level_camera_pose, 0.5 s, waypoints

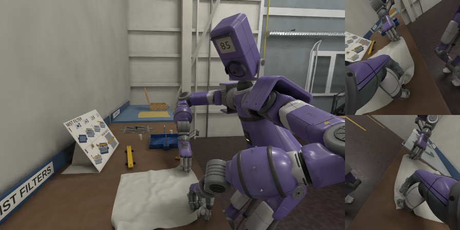R 76 450 838, 0 100 0, 0 0 -100, 18, tips 15 34 123, 21 68 125, 4 65 125, -13 63 122. L 105 449 532, 0 100 0, 30 0 -95, 41, tips 15 -19 124, 21 -75 125, 4 -75 125, -12 -75 122. Base. Camera 465, 0 19 98, 100 0 0
R519613459500600500500500400018t500500500i500500500m500500500r500500500 L526612383500600500530500405041t500500500i500500500m500500500r500500500 B500500500

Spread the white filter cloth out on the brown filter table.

R519609460500600500500500400038t499485502i500509501m500510501r500511500 L526608383500600500530500405049t500504500i500496500m500496500r500496500
